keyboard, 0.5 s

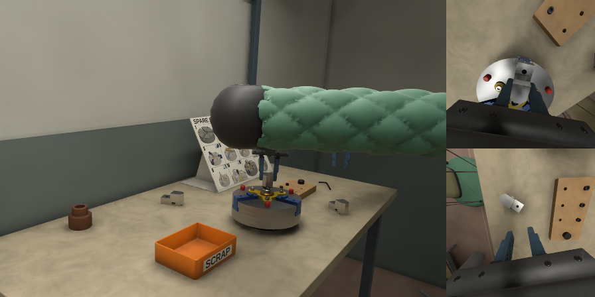R 420 299 1240, 0 100 -1, -91 0 42, 30. L 158 324 1129, 0 100 0, 99 0 -11, 32. Base. Camera 451, 1 21 98, 100 -5 0

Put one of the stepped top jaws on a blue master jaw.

L> a1 f10 s1 x32
